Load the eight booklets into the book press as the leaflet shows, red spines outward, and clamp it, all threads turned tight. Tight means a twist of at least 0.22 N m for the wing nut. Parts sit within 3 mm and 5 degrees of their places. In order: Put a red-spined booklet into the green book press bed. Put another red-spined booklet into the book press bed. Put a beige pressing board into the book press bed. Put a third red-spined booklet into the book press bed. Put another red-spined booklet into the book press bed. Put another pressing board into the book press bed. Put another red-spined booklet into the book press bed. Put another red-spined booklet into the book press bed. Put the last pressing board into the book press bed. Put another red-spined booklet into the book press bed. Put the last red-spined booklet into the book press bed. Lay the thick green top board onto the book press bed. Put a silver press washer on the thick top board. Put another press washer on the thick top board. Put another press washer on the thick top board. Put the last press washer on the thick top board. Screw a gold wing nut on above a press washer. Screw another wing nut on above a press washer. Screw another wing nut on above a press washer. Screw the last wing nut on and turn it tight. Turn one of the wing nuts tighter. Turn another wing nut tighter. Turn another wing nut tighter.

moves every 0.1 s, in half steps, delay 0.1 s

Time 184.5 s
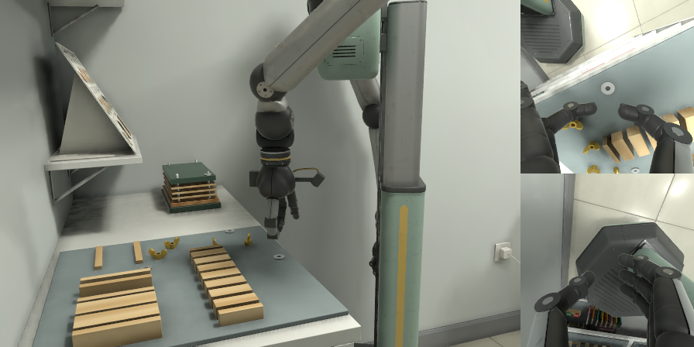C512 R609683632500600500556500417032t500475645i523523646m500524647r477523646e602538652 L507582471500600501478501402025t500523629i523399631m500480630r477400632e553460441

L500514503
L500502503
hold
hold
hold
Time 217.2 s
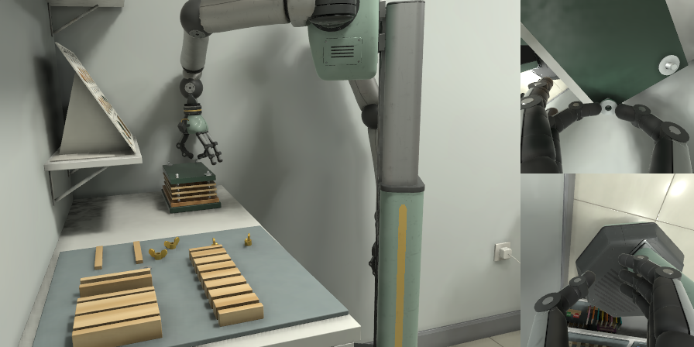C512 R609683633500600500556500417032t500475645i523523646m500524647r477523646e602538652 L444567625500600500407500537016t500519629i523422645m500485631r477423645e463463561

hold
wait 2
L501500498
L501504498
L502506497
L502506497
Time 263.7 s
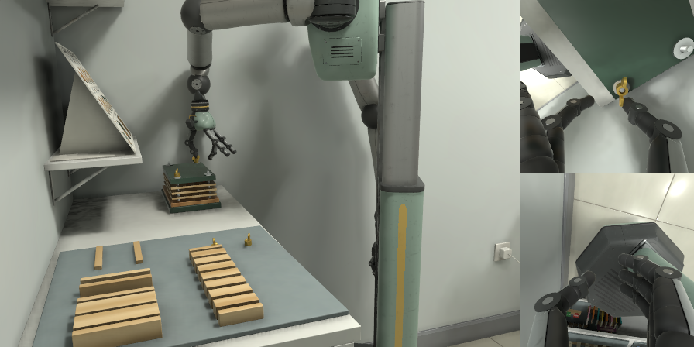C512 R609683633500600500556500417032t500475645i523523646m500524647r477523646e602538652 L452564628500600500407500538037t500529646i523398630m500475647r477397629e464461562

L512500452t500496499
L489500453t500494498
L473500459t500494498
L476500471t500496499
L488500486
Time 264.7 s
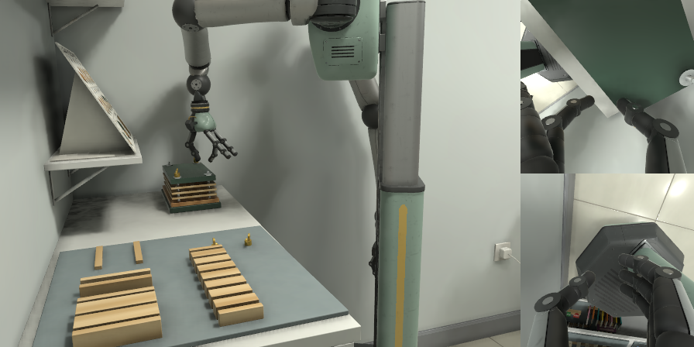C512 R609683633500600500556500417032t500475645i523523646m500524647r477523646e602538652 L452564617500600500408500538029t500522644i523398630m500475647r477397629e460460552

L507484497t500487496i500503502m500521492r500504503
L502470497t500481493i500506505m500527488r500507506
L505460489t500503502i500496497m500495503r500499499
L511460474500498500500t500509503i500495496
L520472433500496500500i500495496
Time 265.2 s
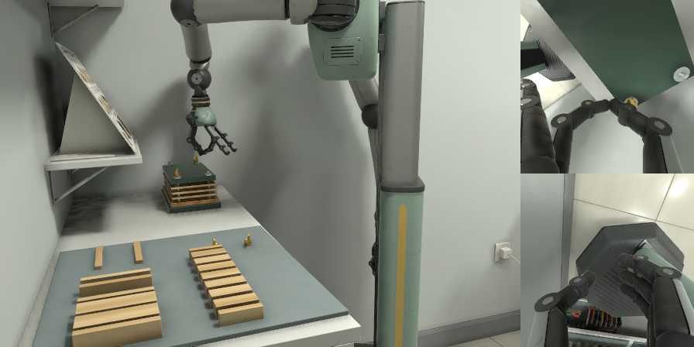C512 R609683633500600500556500417032t500475645i523523646m500524647r477523646e602538652 L453559617500600500407500538000t500511641i523405636m500496640r477402633e460457550

L530488394500494500500i500496496e483482402
L536500372500494500500i500497497
L538506366500494500500i500497497m500499500
L540510369498492499500i500497498
L541514372498492499500
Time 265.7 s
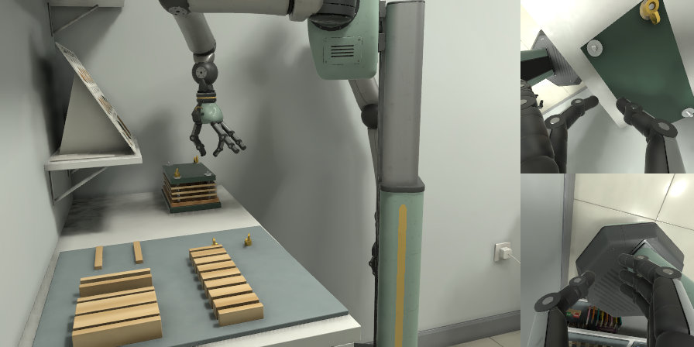C512 R609683633500600500556500417032t500475645i523523646m500524647r477523646e602538652 L461556590499600500406499533024t500521645i523401632m500480647r477398630e457453524

L540518374498494499500i500497497e521504383
L538522373500494500500e532504381
L539524371500492500500
L540526374498492499500
L539528376498492499500
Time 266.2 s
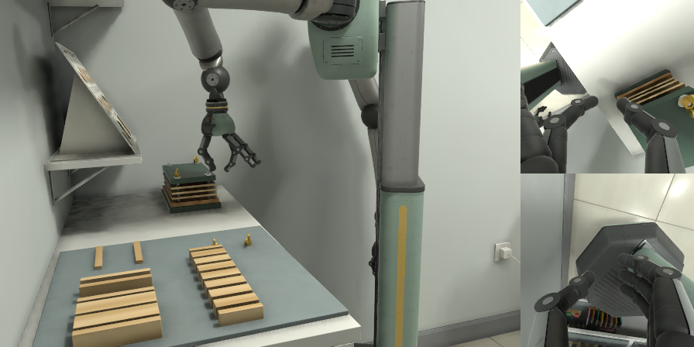C512 R609683633500600500556500417032t500475645i523523646m500524647r477523646e602538652 L472561555500600500404499526024t500522645i523398629m500480647r477398629e465456491

L538530373500494500500
L540528374500494500500e614528370
L540528374500492500500e635528377
L540528374500492500500e652526394
L539528376499492502500
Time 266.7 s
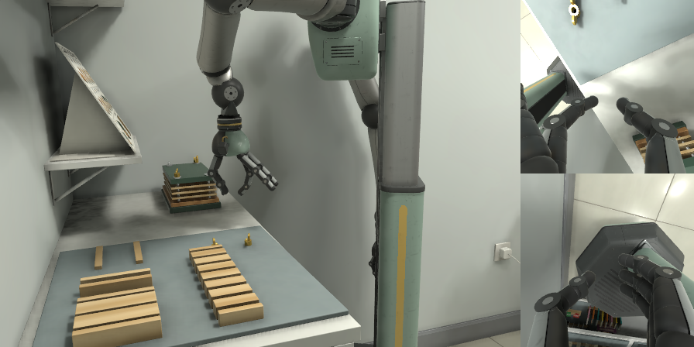C512 R609683633500600500556500417032t500475645i523523646m500524647r477523646e602538652 L482570520500600501402500520024t500522645i523397629m500480647r477398629e493463457

L536530379497494500500
L532530395498494499500
L520536433
L508536474499498502500
L500522497
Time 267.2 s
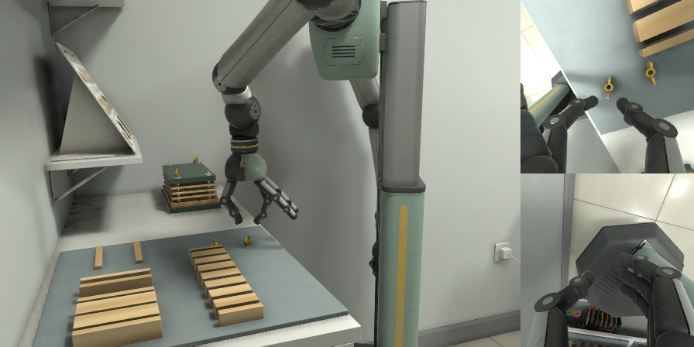C512 R609683632500600500556500417032t500475645i523523646m500524647r477523646e602538652 L492579491501600500401501514024t500522645i523397629m500480647r477398629e526464442

hold
hold
hold
hold
hold
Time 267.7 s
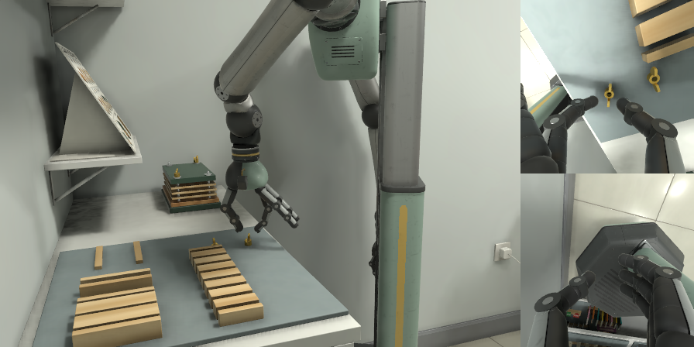C512 R609683633500600500556500417032t500475645i523523646m500524647r477523646e602538652 L492582491500600500401500514024t500522645i523397629m500480647r477398629e525464442

L499498504
L498498506
hold
hold
hold
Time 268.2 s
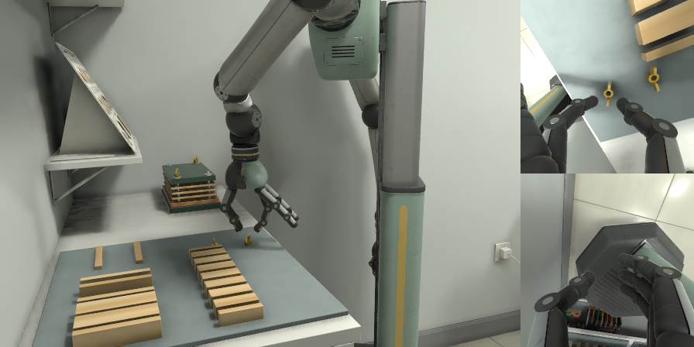C512 R609683632500600500556500417032t500475645i523523646m500524647r477523646e602538652 L492582491500600500401500514024t500522645i523397629m500480647r477398629e524464443

L500504503
L500510503
L500518503
L499524502
L499526502
L502522501
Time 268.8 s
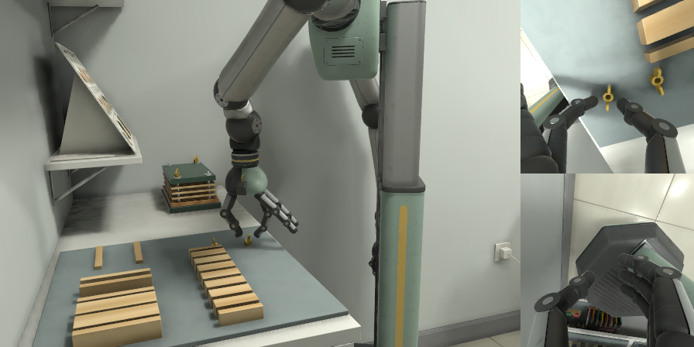C512 R609683632500600500556500417032t500475645i523523646m500524647r477523646e602538652 L491586491500600500401500514024t500522645i523397629m500480647r477398629e521465443

L500514503
L500508503
hold
hold
hold
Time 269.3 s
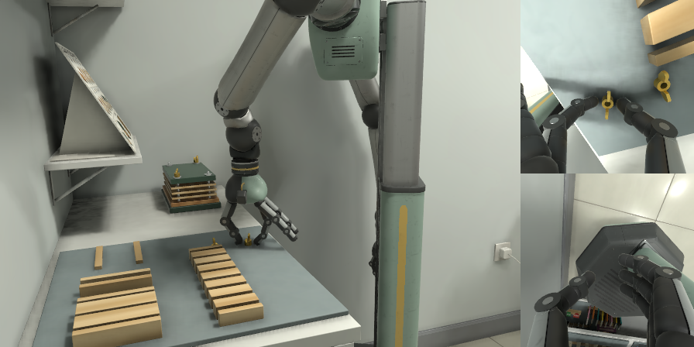C512 R609683633500600500556500417032t500475645i523523646m500524647r477523646e602538652 L491589491500600500401500514024t500522645i523397629m500480646r477398629e518466444

Lt500497500m500503500
Lt500496500m500505500
hold
Lt500496500m500505500
Lt500496500m500506500
Lt500496500
Lt500495500m500506499
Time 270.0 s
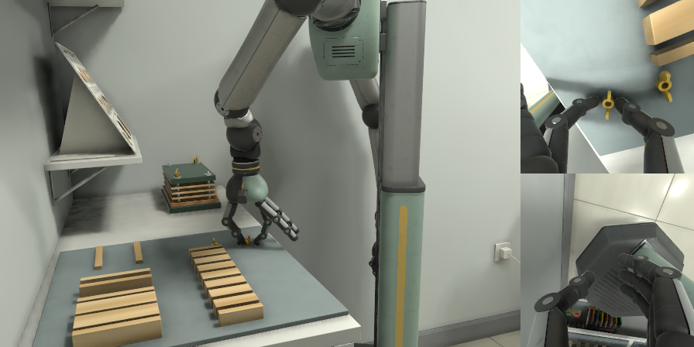C512 R609683632500600500556500417032t500475645i523523646m500524647r477523646e602538652 L492589491500600500401500514018t500518645i523397629m500482647r477398629e518466444

L498502503502500501500t500495500m500507499
Lt500495500
Lt500499500m500503499
Lt500495498i500502502m500510496r500502501
Lt500491496i500506505m500517493r500505504
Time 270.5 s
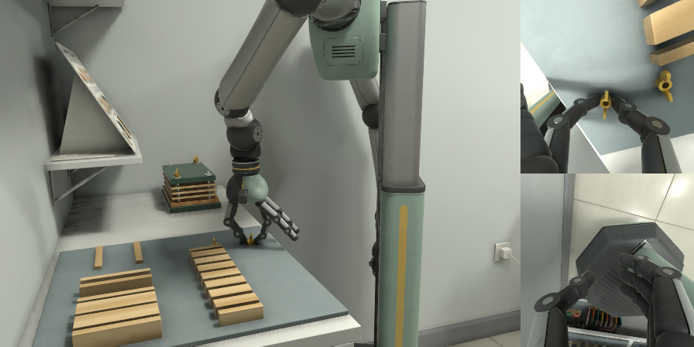C512 R609683632500600500556500417032t500475645i523523646m500524647r477523646e602538652 L492589491500600500401500515014t500514645i523397629m500483647r477398629e519466444

Lt500488495m500522491r500506505
Lt500489495i500506505m500520491r500506505
L500498503i500506505r500506505
L502496501i500506505m500519492r500507505
L502486501t500491496i500507505m500516493r500507504
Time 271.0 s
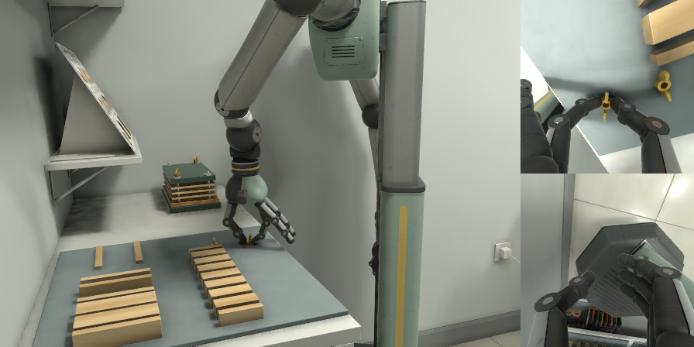C512 R609683632500600500556500417032t500475645i523523646m500524647r477523646e602538652 L491589491500600500401500514009t500513644i523404635m500486646r477405635e519466444

L500474503t500495498i500507504m500510497r500507504
L499458504t500496498i500504503m500508497r500507504
L499440504500502500500i500504503r500507504
L492432521500508500500i500504502r500507504
L484436547498514499500t500494498i500500499m500511496r500506503
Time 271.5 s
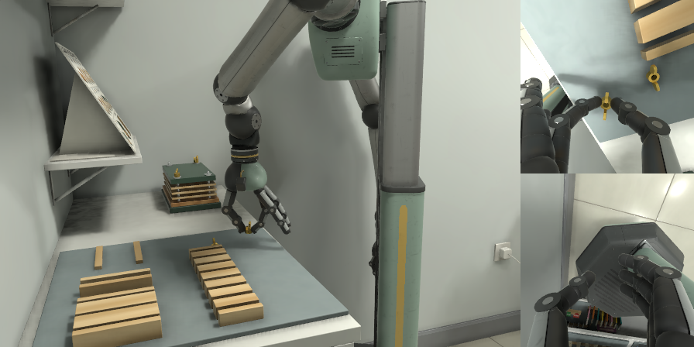C512 R609683633500600500556500417032t500475645i523523646m500524647r477523646e602538652 L491581492500600501401500515010t500514644i523411640m500485647r477415642e525464442

L474448579498524499500t500492497i500498499m500512495
L462458606500532500500t500491496i500502501m500514494r500503501
L458466619500538500500t500490496i500505503m500516493
L457468624498540499500t500494498i500501500m500510497
L458466622498538499500t500495499i500494496m500508498
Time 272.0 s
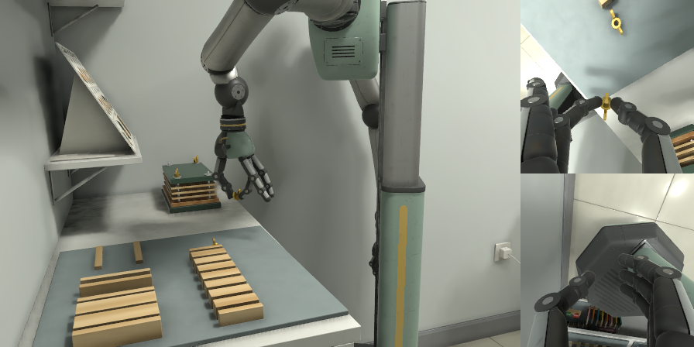C512 R609683632500600500556500417032t500475645i523523646m500524647r477523646e602538652 L483567514500600500408499539009t500513644i523417644m500486646r477422645e503465451

L460466623500538500500r500499500e380488601
L460466623502538501500m500509497r500498499e391466617
L459466621500538500500t500495498i500494496e407454623
L459466621500540500500e423448627
L461468622500540500500e439450626
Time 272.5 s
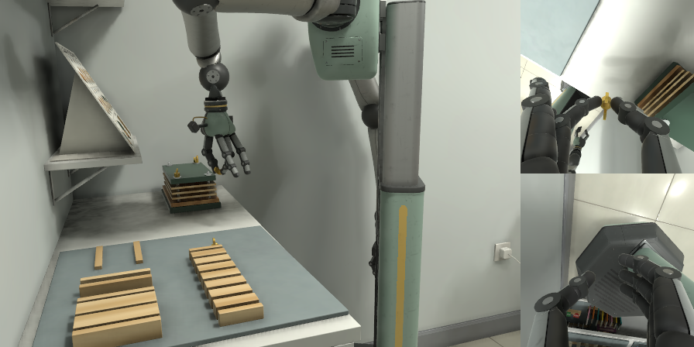C512 R609683633500600500556500417032t500475645i523523646m500524647r477523646e602538652 L470558547500600500428500569010t500513645i523415643m500485647r477421644e470459480

Re500500500 L464472614502536501500e457464614
L466480603502532501500
L475498573503524500500
L490516532
L499522504500502500500t500494498m500510496
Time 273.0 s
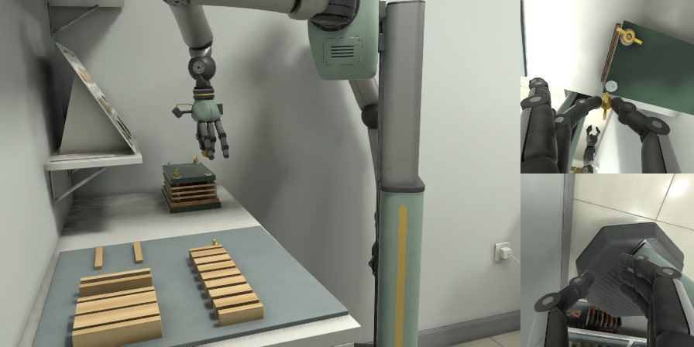C512 R609683633500600500556500417032t500475645i523523646m500524647r477523646e602538652 L460553575500600500453500588010t500513645i523415642m500485647r477420644e459451509

L502512497t500495498i500495497m500509497
hold
L503498500502500501500
hold
hold
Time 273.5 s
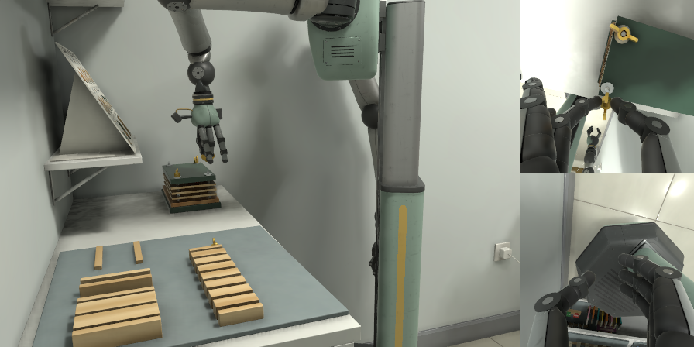C512 R609683633500600500556500417032t500475645i523523646m500524647r477523646e602538652 L460556576500600500454500589010t500513645i523411640m500485647r477420644e458453510

hold
hold
L503500495
hold
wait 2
L500502500498500499500
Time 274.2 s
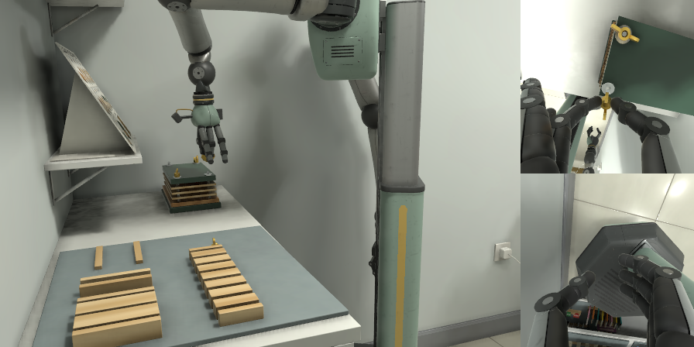C512 R609683633500600500556500417032t500475645i523523646m500524647r477523646e602538652 L460556575500600500454500589010t500513645i523410639m500485647r477420644e459454510

L500508500497500498500
L499518502496500495500
L499524502495500494500
L499524502496500495500
L500522500498500496500
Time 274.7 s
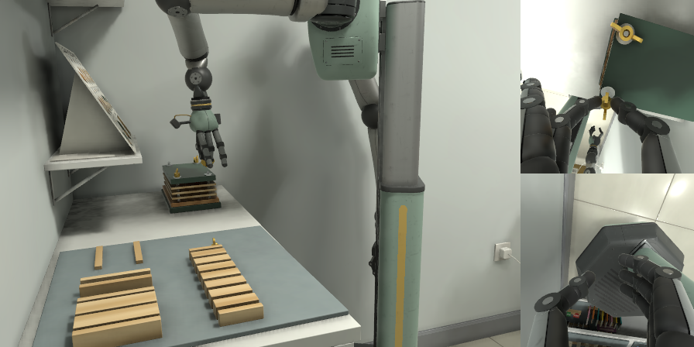C512 R609683633500600500556500417032t500475645i523523646m500524647r477523646e602538652 L459560576504600497454505588010t500513645i523410639m500485647r477420644e458456513

L501518498
L501514498
L503508500
L503504500
hold
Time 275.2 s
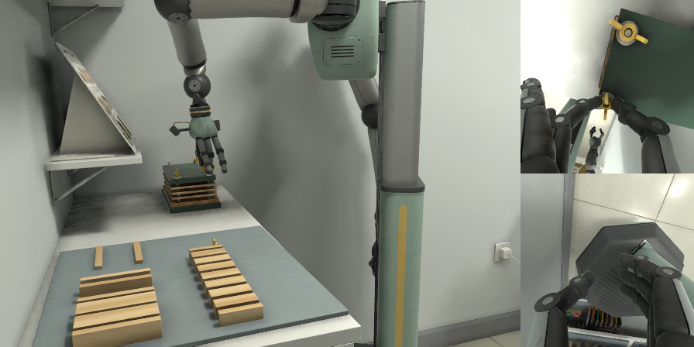C512 R609683633500600500556500417032t500475645i523523646m500524647r477523646e602538652 L459565576505600496454506588010t500513645i523410639m500486647r477420644e458459514

hold
Lt500496498m500507497
Lt500499499m500502499
Lt500501500m500499500
L504498498
L503496495502500504500t500501500m500499500
L506492492505500506500t500501500m500499500
L519490494505498506500t500503500m500497500
L532492496504498505500t500506500i500496497m500494500r500492496
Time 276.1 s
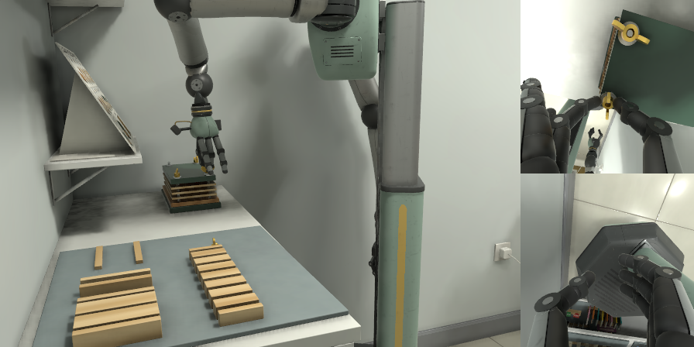C512 R609683633500600500556500417032t500475645i523523646m500524647r477523646e602538652 L460564575502600499453502588016t500517645i523410639m500484647r477420644e458459512

L542494488502500504500t500510499i500494496m500491500r500485492
L542498478t500510499i500495496r500484490
L527500465t500508499i500491493r500487491e507496473
L509500455t500503499r500491493e509492462
L488500455t500500499i500493494r500493495
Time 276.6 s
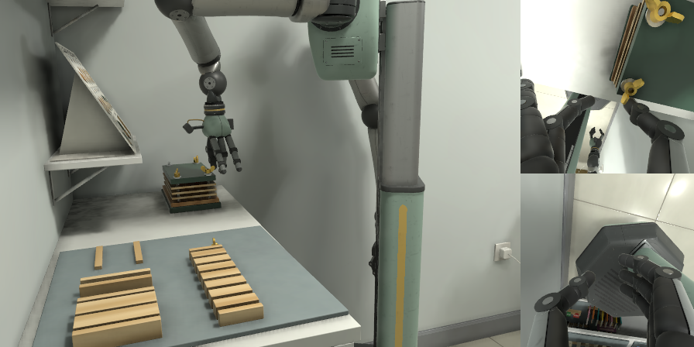C512 R609683633500600500556500417032t500475645i523523646m500524647r477523646e602538652 L468563570500600500453500588039t500532645i523403634m500475647r477403634e459458507

L471500465t500496499
L451500483t500494499
L449500506t500495500i500497497r500498498
L462500530t500497500
L481498545
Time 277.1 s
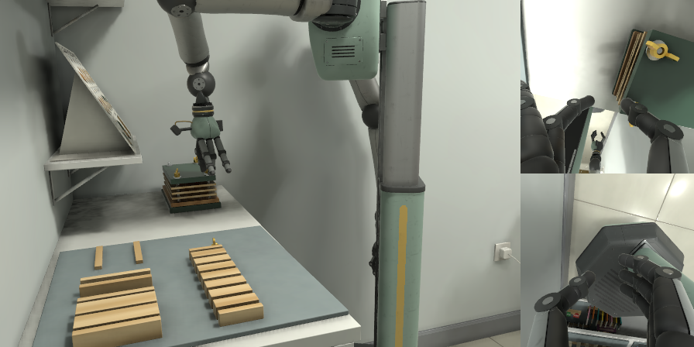C512 R609683632500600500556500417032t500475645i523523646m500524647r477523646e602538652 L459563565500600500453500588034t500526644i523400631m500475647r477399631e461457501

L507498546t500500501
L527498538t500501501
L542498520t500502501
L548498502
L544500479t500502501
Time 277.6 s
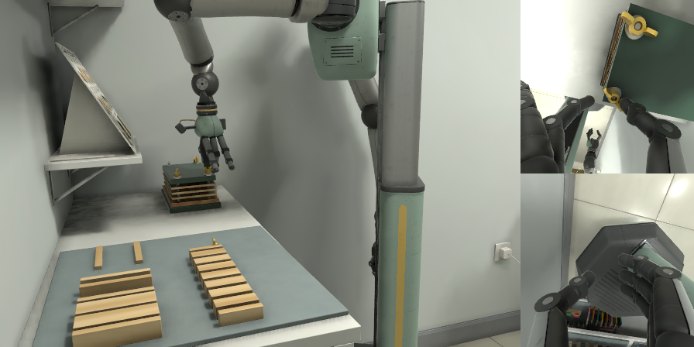C512 R609683633500600500556500417032t500475645i523523646m500524647r477523646e602538652 L463563575500600500453500588034t500527645i523400631m500475647r477399631e458459510

L531500463
L508500454t500498500e509492462
L488500455
L467500467t500496499
L456500486t500495499
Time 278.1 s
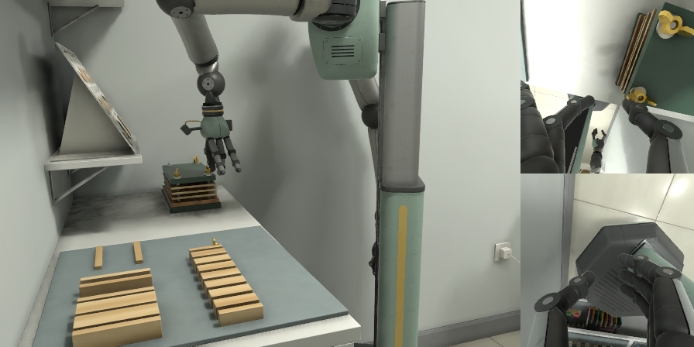C512 R609683633500600500556500417032t500475645i523523646m500524647r477523646e602538652 L466564566500600500453500588036t500529646i523400631m500475647r477399631e460458502

L456500511
L464500531
L485498543t500501500
L507498546t500503500
L529498535
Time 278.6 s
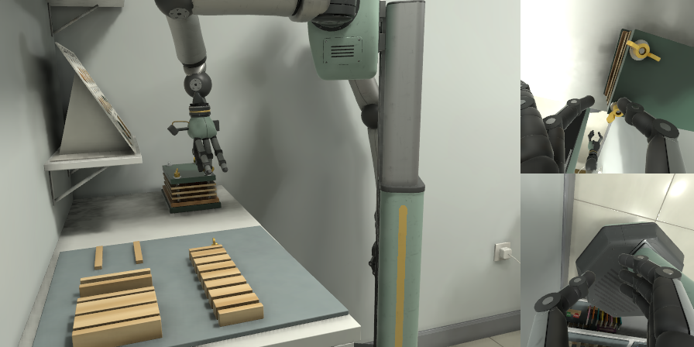C512 R609683633500600500556500417032t500475645i523523646m500524647r477523646e602538652 L458564571500600500453500588030t500523644i523400631m500475647r477399631e459458505

L543498518t500504501
L548498497t500504501
L545500478t500503501
L528500461t500501500
L509500452
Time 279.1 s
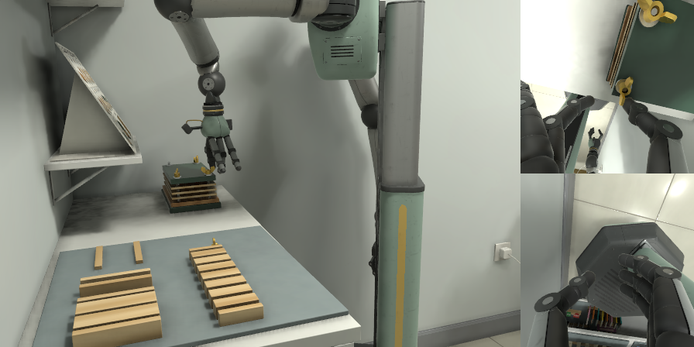C512 R609683633500600500556500417032t500475645i523523646m500524647r477523646e602538652 L467564572500600500453500588037t500530646i523400631m500475647r477399631e459459508

L485500458t500497499
L467500467t500495499e508488474
L455500488t500495499
L453500511t500496500
L468500531t500498500
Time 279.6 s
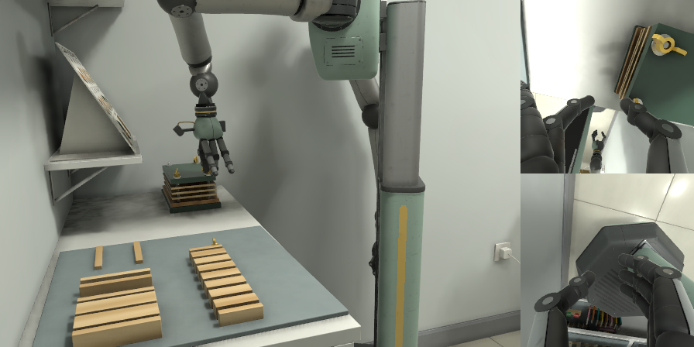C512 R609683633500600500556500417032t500475645i523523646m500524647r477523646e602538652 L461564565500600500453500588033t500526644i523400631m500475647r477399631e461458501

L486500544
L511498544t500502501
L531498536t500504501
L545498517
L548498497t500504501
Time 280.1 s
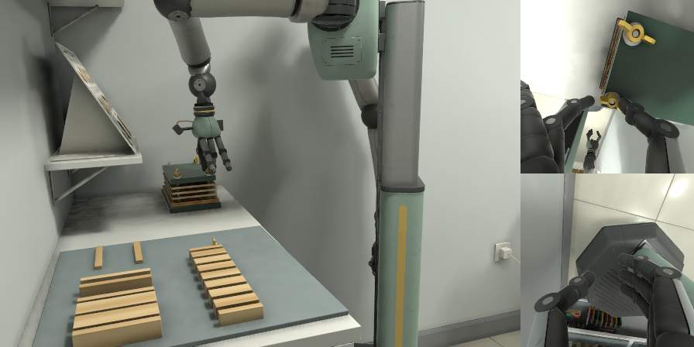C512 R609683633500600500556500417032t500475645i523523646m500524647r477523646e602538652 L461564575500600500453500588032t500525645i523400631m500475647r477399631e458459509

L542500475t500503500
L527500458
L506500453t500498499
L488500455
L470502467t500494499
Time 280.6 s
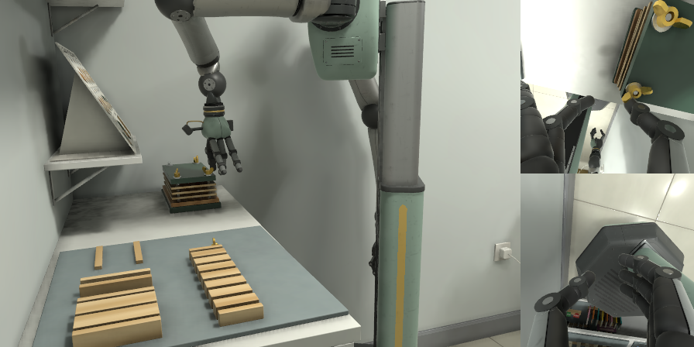C512 R609683633500600500556500417032t500475645i523523646m500524647r477523646e602538652 L468564568500600501453499589040t500532646i523400631m500475647r477399631e460459504

L454502478t500493499
L468500487t500493499
L479500492
hold
L500500500t500501500
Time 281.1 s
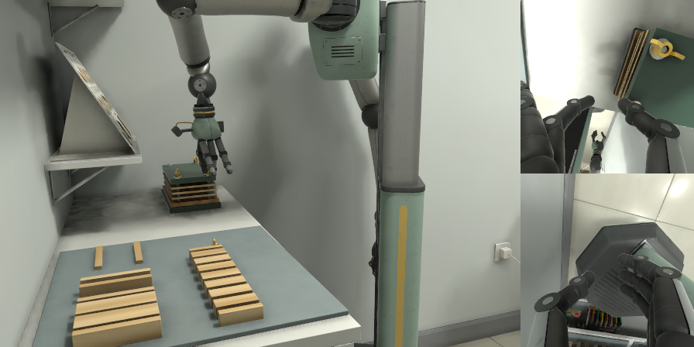C512 R609683633500600500556500417032t500475645i523523646m500524647r477523646e602538652 L461564564500600500453500588030t500523644i523399631m500475647r477399631e461459500

L504498501t500499501i500498498m500502500r500499499
L508498499t500501501
L508494496t500495499i500499499m500511497r500500499e500490503
L506484495t500486496i500501501m500523492r500502502
L504472498t500481492i500505504m500529487r500505504
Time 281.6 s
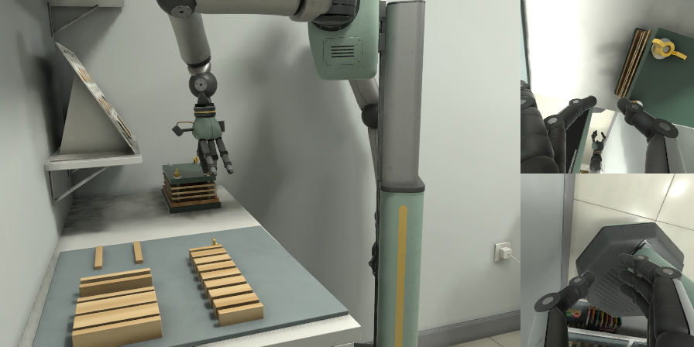C512 R609683633500600500556500417032t500475645i523523646m500524647r477523646e602538652 L462563564500600500453500588023t500521644i523400632m500481646r477401632e461458500

L505464493500496500500t500501501i500497497m500497502r500496496
L505464482500492500500t500509503m500485506r500495496
L509486445500474500500t500510504r500494495
L512512406498454499500
L516528384498444499500
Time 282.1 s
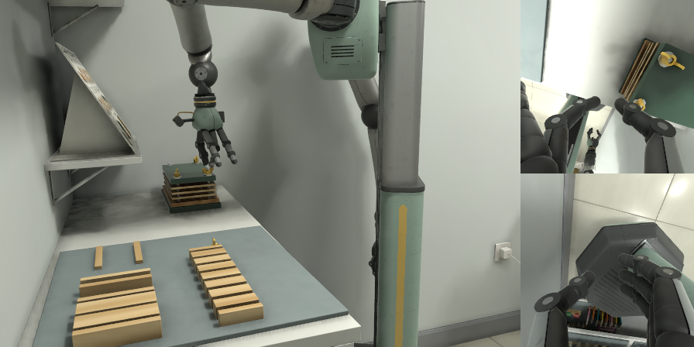C512 R609683633500600500556500417032t500475645i523523646m500524647r477523646e602538652 L463557556500600500441500581020t500520644i523398630m500482646r477398629e464454493

L517532378500440500500
L519532376500440500500e580518393
L518532381499440502500e588514403
L517530385499440502500e595516413
L517532382500440500500e602514420
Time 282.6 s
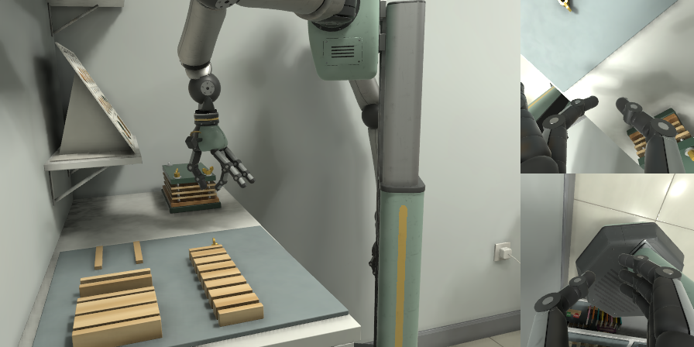C512 R609683632500600500556500417032t500475645i523523646m500524647r477523646e602538652 L468567523500600500407500536023t500521645i523398629m500480646r477397629e484459464

L516532379498440499500e604512429
L517532382497442500500e606518440
L516534387499444502500
L515536403499452502500
L508536440500470500500
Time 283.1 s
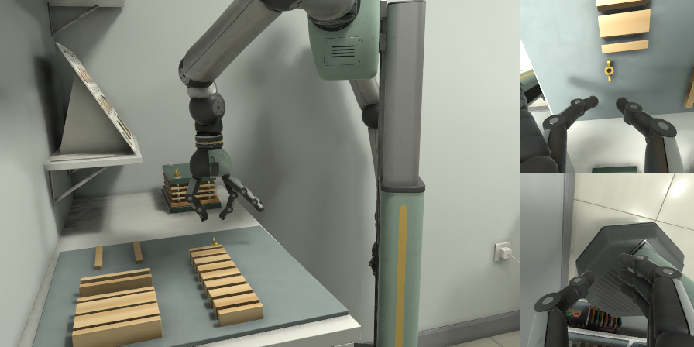C512 R609683632500600500556500417032t500475645i523523646m500524647r477523646e602538652 L473576491500600500402500482023t500521645i523398629m500480646r477397629e512463446

L504534481500488500500
L500520500
hold
L502500501
hold
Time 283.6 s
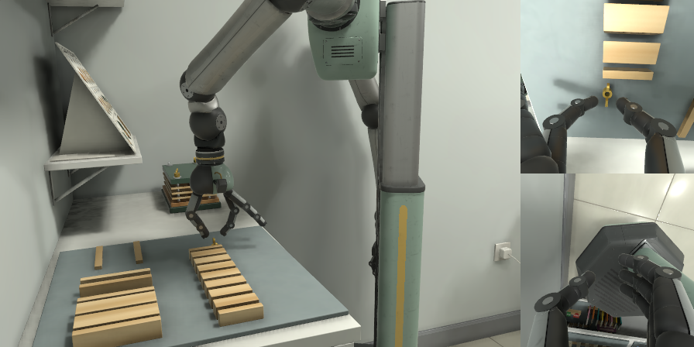C512 R609683633500600500556500417032t500475645i523523646m500524647r477523646e602538652 L473582486500600500404500473023t500521645i523398629m500480646r477397629e515464445

hold
L500502503
L500508503
L500518503
L500524503
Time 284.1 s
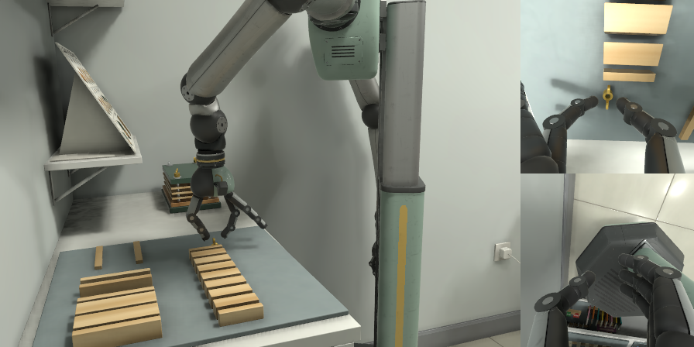C512 R609683633500600500556500417032t500475645i523523646m500524647r477523646e602538652 L474584485500600500404500473023t500521645i523398629m500480646r477397629e515465445

L502522504
L503518502499502502500
L502512501
L500508503500500500500
hold
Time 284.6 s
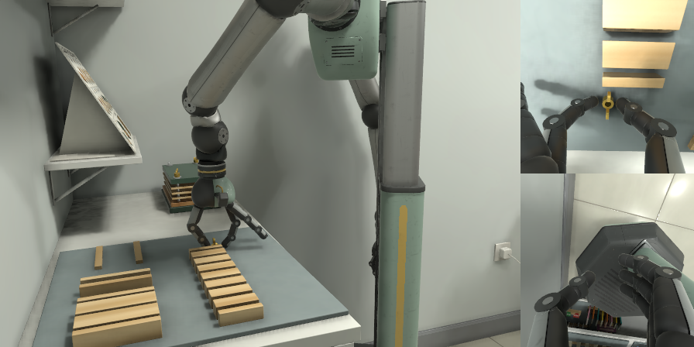C512 R609683632500600500556500417032t500475645i523523646m500524647r477523646e602538652 L474589486500600500403500474023t500521645i523398629m500480646r477397629e512466447

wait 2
Lt500497500m500503500
Lt500496500m500504500
hold
Lt500495500m500504500
Lt500495500m500504500
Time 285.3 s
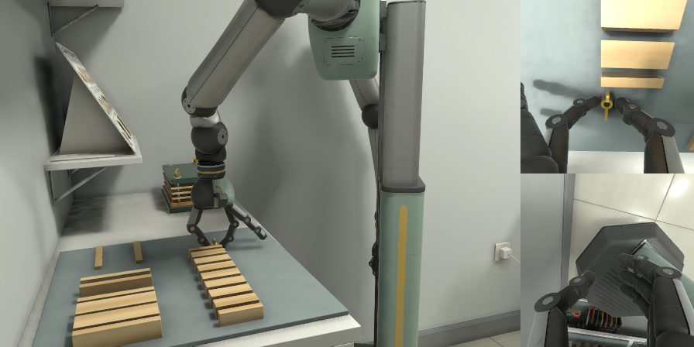C512 R609683632500600500556500417032t500475645i523523646m500524647r477523646e602538652 L473589485499600500403499474018t500519645i523398629m500484646r477397629e511466447

Lt500495500m500504500
Lt500494500m500505500
Lt500494499m500505500
Lt500497499m500501500
Lt500493497i500502502m500508496r500502501
